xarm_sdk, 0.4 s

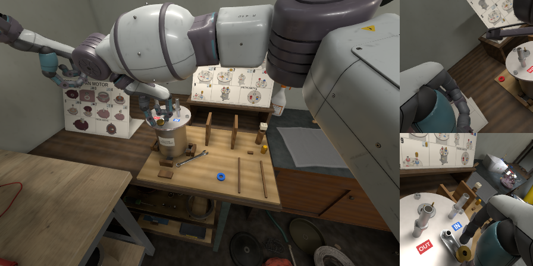R 652 246 259, 0 1 -100, 45 -89 -1, 16, tips 14 32 154, 32 81 155, 9 56 87. L 633 514 371, 0 0 -100, -98 19 0, 0, tips 24 -48 133, 28 -65 135, 9 -55 85. Base. Head 11 40. Camera 228 16 575, 76 14 -64, 19 -98 0
right.set_servo_cartesian([652.0, 245.9, 258.6, -179.6, -0.4, 26.8])
right.set_gripper_position(112)
right.move_thumb(13.7, 32.3, 153.8)
right.move_index(31.7, 81.2, 155.0)
right.move_middle(8.8, 55.7, 86.6)
left.set_servo_cartesian([632.8, 513.6, 370.8, -179.9, 0.2, -101.1])
left.set_gripper_position(0)
left.move_thumb(23.6, -48.0, 133.0)
left.move_index(28.3, -64.5, 135.1)
left.move_middle(8.7, -54.8, 84.8)
base.move(0.0, 0.0, 0.0)
head.move(10.8, 39.7)

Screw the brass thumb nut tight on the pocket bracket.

right.set_servo_cartesian([651.9, 245.9, 258.5, -179.6, -0.4, 26.8])
right.set_gripper_position(0)
right.move_thumb(9.2, 48.1, 152.6)
right.move_index(37.5, 66.3, 152.8)
right.move_middle(8.8, 55.7, 85.8)
left.move_thumb(25.0, -49.7, 132.6)
left.move_index(28.8, -63.5, 134.5)
left.move_middle(8.8, -54.7, 84.6)
